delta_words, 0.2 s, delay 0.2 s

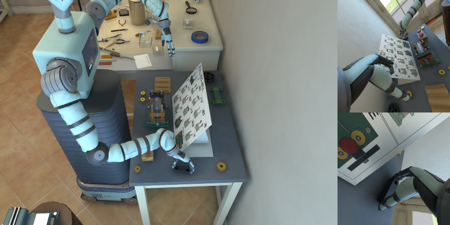R 65 1093 601, -6 96 -26, 98 0 -22, 72, tips 12 -4 105, 18 81 107, 3 80 105. L -9 803 1147, 0 100 0, -45 0 89, 81, tips 13 11 103, 18 -89 104, 3 -89 106. Base. Camera 1113, 0 75 66, 100 0 0

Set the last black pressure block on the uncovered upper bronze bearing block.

R left 36 up 64 away 32 tipnear 1 tipright 2 close 15t501527502i500485502m500488499 L right 0t500500500i500501500m500500500
